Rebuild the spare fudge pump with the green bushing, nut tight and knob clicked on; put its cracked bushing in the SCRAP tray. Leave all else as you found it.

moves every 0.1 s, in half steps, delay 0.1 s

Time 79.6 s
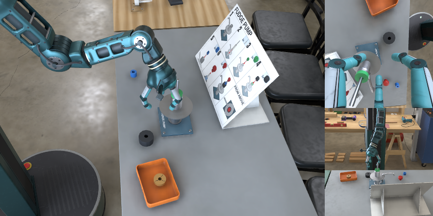C550 R499712429500600500418500557070t500457652i538522653m462522653e418667439

R448590453500508500500
R461578466499506498500
R477562479499504498500
R492536491
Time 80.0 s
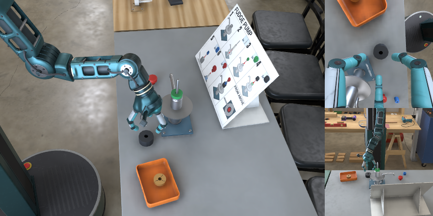C550 R490730420500600500421500561070t500457652i538522653m462522653e410671437

R498516497
hold
hold
hold
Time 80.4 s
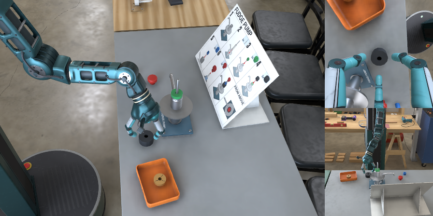C550 R490733419500600500421500561070t500457652i538522653m462522653e410671437

hold
R499518503
R498536504
R498546504
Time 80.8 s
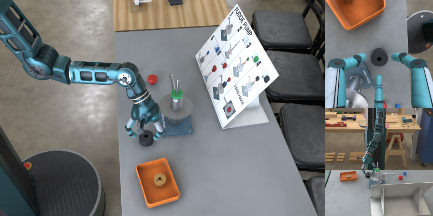C550 R489737420500600500421500561070t500457652i538522653m462522653e410671437

R499546503
R501544502
R500536500
R500520500
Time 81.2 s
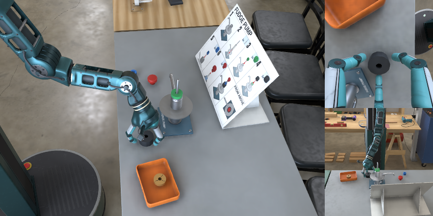C550 R489746420500600500421500561070t500457652i538522653m462522653e412670437

hold
hold
R498500501
Rt500502500i497499500m503499500
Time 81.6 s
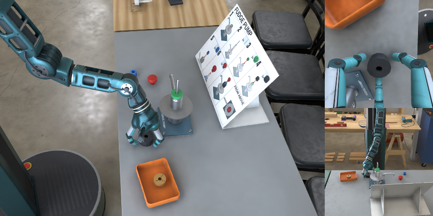C550 R489747420500600500421500561070t500457652i538522653m462522653e412670437

R500500500t500508500i493496500m507496500
R502500499500502500500t500512500i489494500m511494500
Rt500512500i490494500m511494500
Rt500504499i494496498m506496498
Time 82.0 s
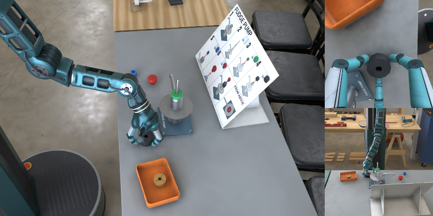C550 R489747420500600500421500562053t500466652i530517653m469518653e412670437

Rt500514495i480488491m520488491
R500496500t500526488i466480480m534480480
R501474502500498500500t500532484i461478475m539478475
R502448503
